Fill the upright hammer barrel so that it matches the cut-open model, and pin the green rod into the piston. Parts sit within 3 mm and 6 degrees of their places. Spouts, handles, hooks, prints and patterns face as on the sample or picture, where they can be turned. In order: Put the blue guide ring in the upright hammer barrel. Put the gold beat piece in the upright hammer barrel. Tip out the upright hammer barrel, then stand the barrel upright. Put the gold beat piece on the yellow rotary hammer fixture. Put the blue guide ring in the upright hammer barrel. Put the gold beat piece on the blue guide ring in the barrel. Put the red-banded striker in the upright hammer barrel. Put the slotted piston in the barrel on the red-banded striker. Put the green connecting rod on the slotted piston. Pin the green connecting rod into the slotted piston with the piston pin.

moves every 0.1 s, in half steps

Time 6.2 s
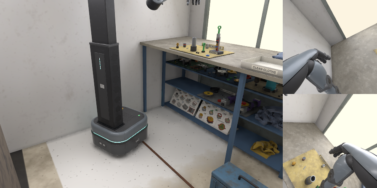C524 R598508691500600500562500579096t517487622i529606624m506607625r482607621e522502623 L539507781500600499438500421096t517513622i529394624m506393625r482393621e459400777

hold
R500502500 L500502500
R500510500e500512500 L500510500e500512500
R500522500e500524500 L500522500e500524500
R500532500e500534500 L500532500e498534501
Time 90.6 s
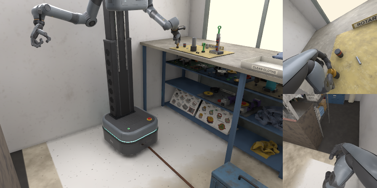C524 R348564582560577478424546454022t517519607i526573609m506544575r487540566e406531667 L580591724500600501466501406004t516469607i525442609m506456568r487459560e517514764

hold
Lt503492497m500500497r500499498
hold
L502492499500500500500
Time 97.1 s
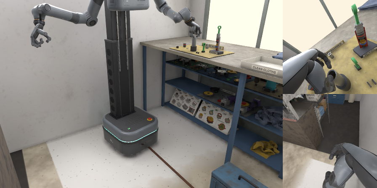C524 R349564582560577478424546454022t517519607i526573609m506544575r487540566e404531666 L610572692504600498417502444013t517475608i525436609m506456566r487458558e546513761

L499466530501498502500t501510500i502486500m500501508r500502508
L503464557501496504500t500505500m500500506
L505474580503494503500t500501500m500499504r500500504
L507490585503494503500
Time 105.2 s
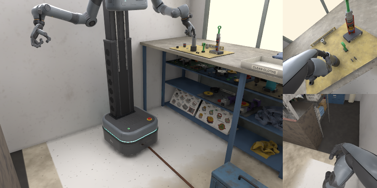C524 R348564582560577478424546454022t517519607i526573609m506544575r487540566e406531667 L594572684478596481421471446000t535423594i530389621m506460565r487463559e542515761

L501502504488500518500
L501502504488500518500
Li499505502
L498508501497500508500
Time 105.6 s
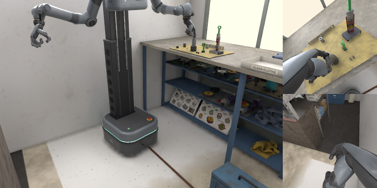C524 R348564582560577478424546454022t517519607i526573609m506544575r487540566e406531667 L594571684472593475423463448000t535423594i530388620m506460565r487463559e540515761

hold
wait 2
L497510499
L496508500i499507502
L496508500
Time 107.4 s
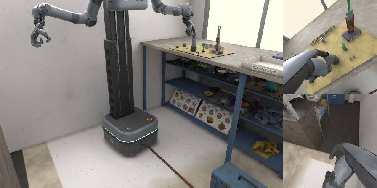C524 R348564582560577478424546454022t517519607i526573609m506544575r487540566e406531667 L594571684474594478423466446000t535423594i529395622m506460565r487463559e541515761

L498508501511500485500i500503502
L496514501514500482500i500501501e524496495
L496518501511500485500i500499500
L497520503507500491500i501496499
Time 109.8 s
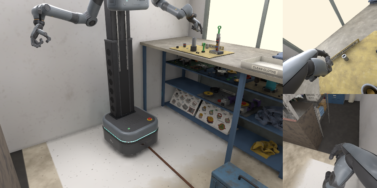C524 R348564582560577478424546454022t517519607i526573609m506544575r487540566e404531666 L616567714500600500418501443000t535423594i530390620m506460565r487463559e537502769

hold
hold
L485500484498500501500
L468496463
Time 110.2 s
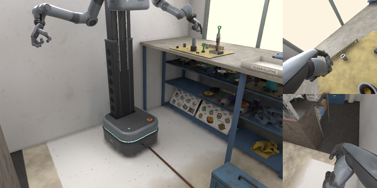C524 R349564582560577478424546454022t517519607i526573609m506544575r487540566e404531666 L615567712500600500418500443000t535423594i530390620m506460565r487463559e537503769

L455490445497500503500e528520483
L446488433496500506500e535524480
L442490428496500506500e539532472
R501500502 L445496429496500506500e538538466
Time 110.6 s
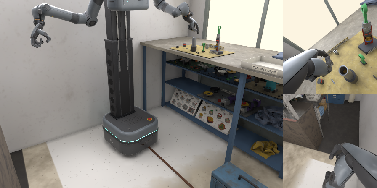C524 R348564582560577478424546454022t517519607i526573609m506544575r487540566e404531666 L602564695497600497418496443000t535423594i530390620m506460565r487463559e541507766

L451500435496500506500e537538464
L457504446e535536463
L474514465497500503500e525528471
L488524485
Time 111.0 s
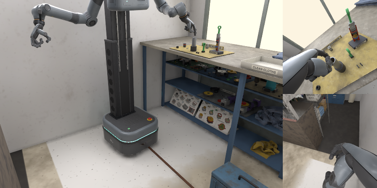C524 R348564582560577478424546454022t517519607i526573609m506544575r487540566e405531666 L595565685495600496418493443000t535423594i530390620m506460565r487463559e547513760

L495520498
hold
hold
hold
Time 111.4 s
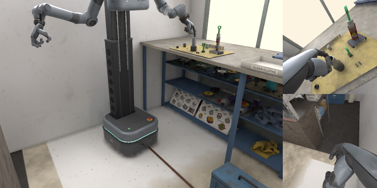C524 R349564582560577478424546454022t517519607i526573609m506544575r487540566e404531666 L594568684494600495418492443000t535423594i530390620m506460565r487463559e547514759

L499516503
L497528503
L498530505
L497528503
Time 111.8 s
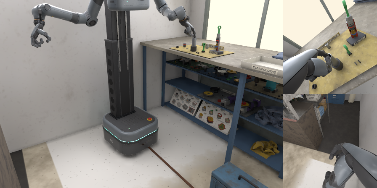C524 R349564582560577478424546454022t517519607i526573609m506544575r487540566e404531666 L594573684494600495418492443000t535423594i530390620m506460565r487463559e546515759

L499522503
L501516504
L501510504
L500508504
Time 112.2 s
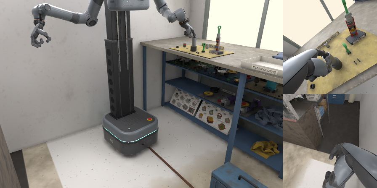C524 R349564582560577478424546454022t517519607i526573609m506544575r487540566e404531666 L594575684494600495418492443000t535423594i530390620m506460565r487463559e546516759

Li500501501
hold
hold
L499500503496500506500i500500501
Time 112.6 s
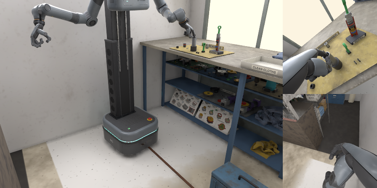C524 R348564582560577478424546454022t517519607i526573609m506544575r487540566e404531666 L594575684494600495418492443000t535423594i530390621m506460565r487463559e546516759

L498498501493500509500
L498498501490500513500i500501500e502500499
L501496502490500513500i500499500
L499496503491500514500
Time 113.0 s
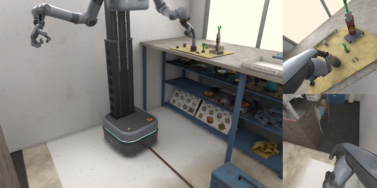C524 R348564582560577478424546454022t517519607i526573609m506544575r487540566e404531666 L593574684486598488420482443000t535423594i530387620m506460565r487463559e544515760

L499498503490500513500i500501500
L501500502492500507500i500503501
hold
Li500503501
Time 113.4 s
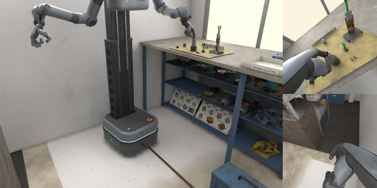C524 R348564582560577478424546454022t517519607i526573609m506544575r487540566e405531666 L593573683482597484420476444000t535423594i530386620m506460565r487463559e543515761

hold
L501504504499500503500i500504501
L501500504495500508500i500505501
L501498504490500513500i499506501
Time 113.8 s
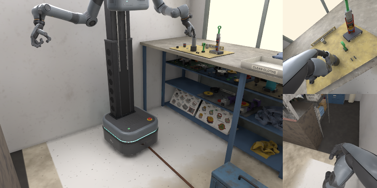C524 R349564582560577478424546454022t517519607i526573609m506544575r487540566e405531666 L593572683478596482421472445000t535423594i530388619m506460565r487463559e542515761

L502496506489500515500i499507502
L500496504489500515500i499506502
L499500503491500510500i500504502
Li500504502
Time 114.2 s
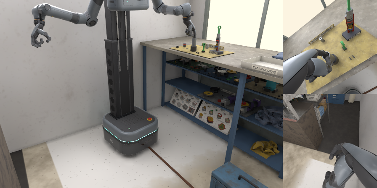C524 R349564582560577478424546454022t517519607i526573609m506544575r487540566e404531666 L594571684472593476424463447000t535423594i530389620m506460565r487463559e540515761

Li500505502
Li499506502
hold
Li499506502
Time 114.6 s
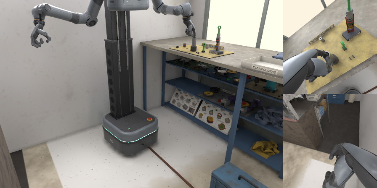C524 R348564582560577478424546454022t517519607i526573609m506544575r487540566e404531666 L594570684472593476424463447000t535423594i529391620m506460565r487463559e540515761

Li499506502
hold
hold
L499504503
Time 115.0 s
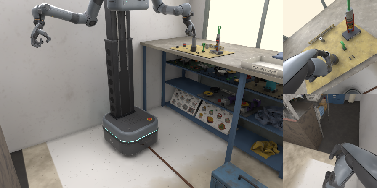C524 R348564582560577478424546454022t517519607i526573609m506544575r487540566e404531666 L594570684472593476424464447000t535423594i529392621m506460565r487463559e540515761

L501500502499502503500
L501498504501502502500
L501496504501500497500
L499500503507500491500e521496494
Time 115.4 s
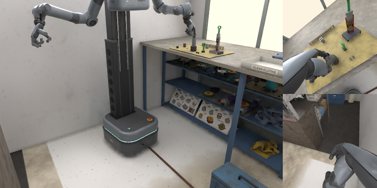C524 R349564582560577478424546454022t517519607i526573609m506544575r487540566e404531666 L594570684473594477423465447000t535423594i529395622m506460565r487463559e540515762

L496508501515500483500i500502501
L496516501519500478500i500500501
L496520501518500476500i500499500
L498524501514500482500i500495499
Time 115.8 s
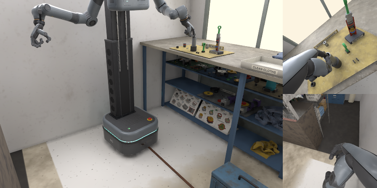C524 R348564582560577478424546454022t517519607i526573609m506544575r487540566e404531666 L594573684489599491419485443000t535423594i529395622m506460565r487463559e545514760

L501524502510500487500i500495498
L501518504
hold
hold
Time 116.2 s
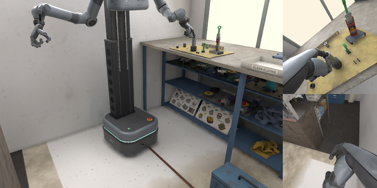C524 R348564582560577478424546454022t517519607i526573609m506544575r487540566e405531666 L594575684493600494419491443000t535423594i530390620m506460565r487463559e547515759

hold
hold
L503496503
L504484505500502500500e510494498
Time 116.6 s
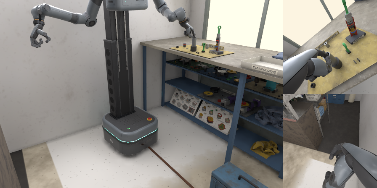C524 R348565582560577478424546454022t517519607i526573609m506544575r487540566e405531666 L594574684493600494418491443000t535423594i530390620m506460565r487463559e547515759

L504478511501514497500
L503476518503526497500
L500480522502532495500
L498486522502532495500
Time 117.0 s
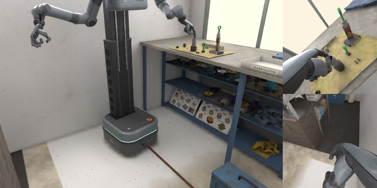C524 R348564582560577478424546454022t517519607i526573609m506544575r487540566e406531667 L594569687496600498409495460000t535423594i530390620m506460565r487463559e546506764

L497492520502532495500
L499498520500532496500
L499502520500532496500e489446521
L499504520500532496500
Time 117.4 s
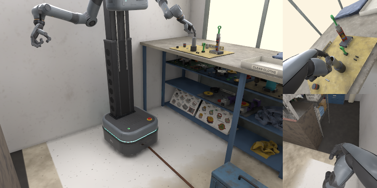C524 R348564582560577478424546454022t517519607i526573609m506544575r487540566e406531667 L593568691499600500401499484000t535423594i530390620m506460565r487463559e543494770

L502506521500532494500
L502506523500532494500
L502506521500532496500e465474516
L505506519500534496500e437504514
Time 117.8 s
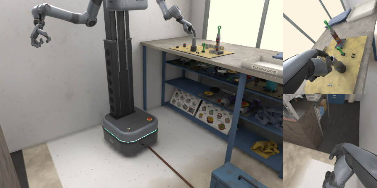C524 R348564582560577478424546454022t517519607i526573609m506544575r487540566e406531666 L594569695503600500400503509000t535423594i530390620m506460565r487463559e537485774

L508506520498534494500e398540508
L508506520498532494500e383558496
L507506519498532494500e394556486
L509506518498532494500e415542481
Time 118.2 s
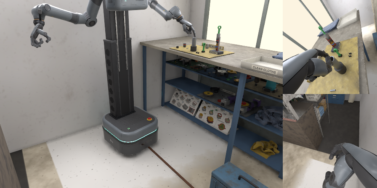C524 R348564582560577478424546454022t517519607i526573609m506544575r487540566e406531667 L595569698507600497406507533000t535423594i530390620m506460565r487463559e516495773

L512508519500532494500e437530482
L514510518498532494500e456520485
L515510516498534494500e473510491
L512510515499532496500e485504495
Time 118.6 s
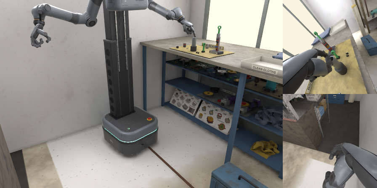C524 R348564582560577478424546454022t517519607i526573609m506544575r487540566e406531667 L598570702510599494418512555000t535423594i530390620m506460565r487463559e508498771

L508508510499518498500e488504496
Le488506496
hold
hold
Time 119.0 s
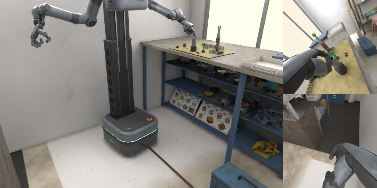C524 R348564582560577478424546454022t517519607i526573609m506544575r487540566e406531667 L599571702510599493420512559000t535423594i530390620m506460565r487463559e508498771

L501514502
L499524503497502499500
L501528502
L503528501
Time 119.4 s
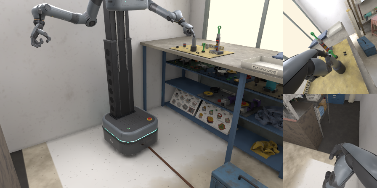C524 R348564582560577478424546454022t517519607i526573609m506544575r487540566e406531667 L598575702511599492421514560000t535423594i530390620m506460565r487463559e508500770

L503524501
L503520501
L502516499
L501512502
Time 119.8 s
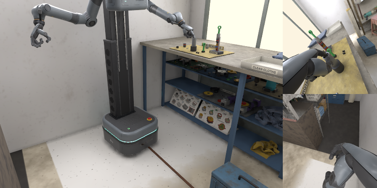C524 R348564582560577478424546454022t517519607i526573609m506544575r487540566e406531667 L599578701511599492421514560000t535423594i530390620m506460565r487463559e508503769

L501508504
hold
hold
L501504504497500508500
L501502504495502515500i500501501
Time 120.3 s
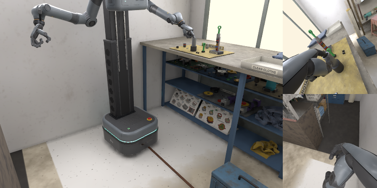C524 R348564582560577478424546454022t517519607i526573609m506544575r487540566e406531667 L598578702509599491421513560000t535423594i530389620m506460565r487463559e509502770

L501502504494502517500i500502501
L501504504491502516500
L501504504491502516500i500501500
L501504502491502516500i500502500e529472508
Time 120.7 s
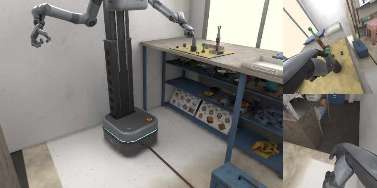C524 R348564582560577478424546454022t517519607i526573609m506544575r487540566e406531667 L598578702497599485420507560000t535423594i530389620m506460565r487463559e520493774

L501504504493502516500i500503501e514488503
L501504504493502516500e507494502
L501504504493504516500e507494502
L501504502493504516500i500504501e509494501
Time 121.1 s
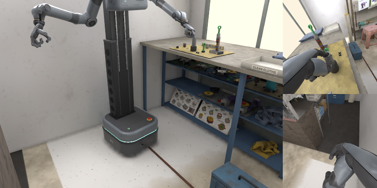C524 R348564582560577478424546454022t517519607i526573609m506544575r487540566e406531667 L598578701488597479421503561000t535423594i530388620m506460565r487463559e525489775

L501504502
Li500504502
Li500504502
hold
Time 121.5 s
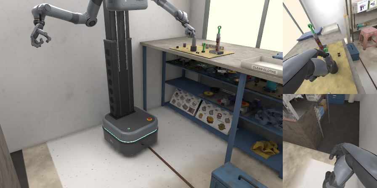C524 R348564582560577478424546454022t517519607i526573609m506544575r487540566e406531667 L598577701483596477421501562000t535423594i530390620m506460565r487463559e527489775

hold
L499506503498500505500
L501504502497502508500e498500501
L501498502500502506500
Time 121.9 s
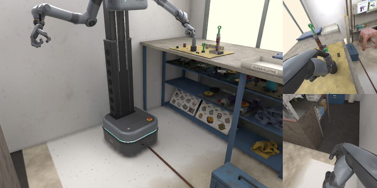C524 R348564582560577478424546454022t517519607i526573609m506544575r487540566e406531667 L598577701481595475421500562000t535423594i529391621m506460565r487463559e528488775

L501494502505502502500e478510500
L501490502514502497500e466526496
L503490501520500492500i500499500e458538493
L501494502523498487500i500497499e452550487
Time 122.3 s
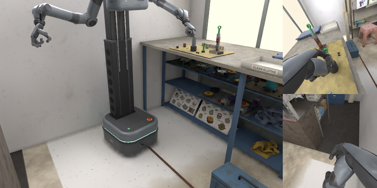C524 R349564582560577478424546454022t517519607i526573609m506544575r487540566e406531666 L598575701481597482422496562000t535423594i529393622m506460565r487463559e523493774

L497500503524498484500e450556481
L497506503520500486500
L496510501515500488500
L498510501508500493500
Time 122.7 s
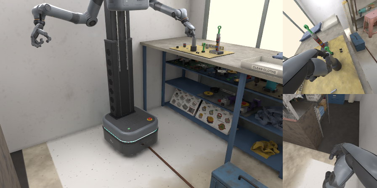C524 R349564582560577478424546455022t517519607i526573609m506544575r487540566e405531666 L598576702491600498421494561000t535423594i530390621m506460565r487463559e515502771

hold
hold
Li500501500
L506508504
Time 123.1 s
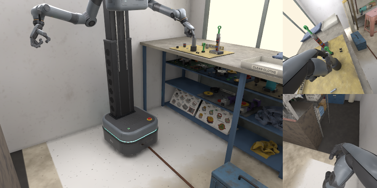C524 R348565582560577478424547454022t517519607i526573609m506544575r487540566e405531666 L598576701494600500420495560000t535423594i530389620m506460565r487463559e515503770

hold
L506506504i500502501
L503496503
L500482504500500500500i500502501
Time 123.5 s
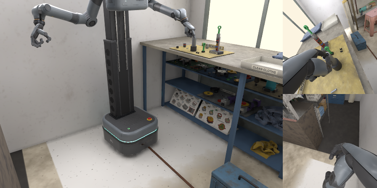C524 R349564582560577478424546454022t517519607i526573609m506544575r487540566e406531667 L598575701494600500420495560000t535423594i530390621m506460565r487463559e516502771

L499464503e475502497
L503454503500498500500i500499500e470514490
L524454501499492498500i500499500e481538479
L548464501501484497500e503552475
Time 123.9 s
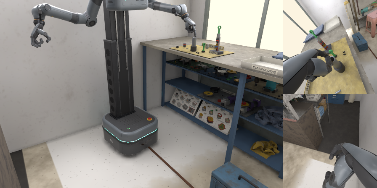C524 R348564582560577478424546454022t517519607i526573609m506544575r487540566e406531666 L599567702494600500419496559000t535423594i530390621m506460565r487463559e512506769

L573486500501474497500
L592504499500468496500
L597516496500468496500
L595520495502468495500
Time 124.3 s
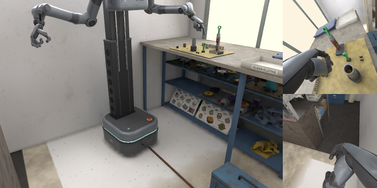C524 R348564582560577478424546454022t517519607i526573609m506544575r487540566e406531667 L618565701497600499408498539000t535423594i530390621m506460565r487463559e523518762

L582518496502472495500
L563516497500478496500
L532508500500486496500
hold
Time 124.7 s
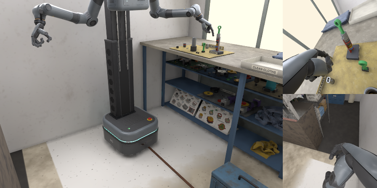C524 R350564582560577478424546454022t517519607i526573609m506544575r487540566e405531666 L633568700499600499403499523000t535423594i530390621m506460565r487463559e532525755

L490496502
hold
hold
hold
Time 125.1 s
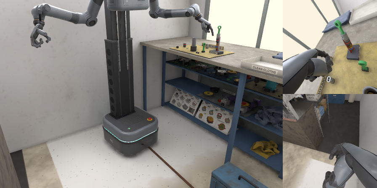C524 R348565582560577478424547454022t517519607i526573609m506544575r487540566e404531665 L631567700501600500403501522000t535423594i530390621m506460565r487463559e531525755

hold
L510510505
hold
L508506503
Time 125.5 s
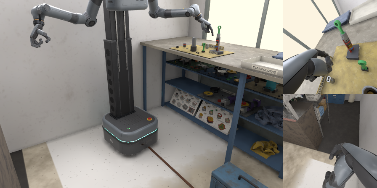C524 R348565582560577478424547454022t517519607i526573609m506544575r487540566e405531666 L631567700501600500403501522000t535423594i530390621m506460565r487463559e533525755

hold
hold
Lt500502502
Lt499515515i500501501m500499502r500500501
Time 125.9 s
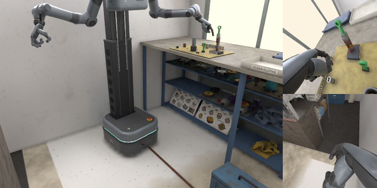C524 R349564582560577478424546454022t517519607i526573609m506544575r487540566e406531667 L632568700500600500403501522000t535423594i530390621m506460565r487463559e533525754

Lt494544530i500503502m500499505r500499503
Lt487571527i500504502m500498507r500499504
Lt485571513i499504502m500499506r500499504
Lt487550499m500498505r500498504
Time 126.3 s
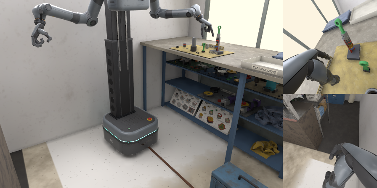C524 R350564582560577478424546454022t517519607i526573609m506544575r487540566e405531666 L633568700500600500403500522045t524487626i529393623m506458571r487462563e532525755

Lt493526496m500498504r500498504
Lm500498502
Lt499504499
hold
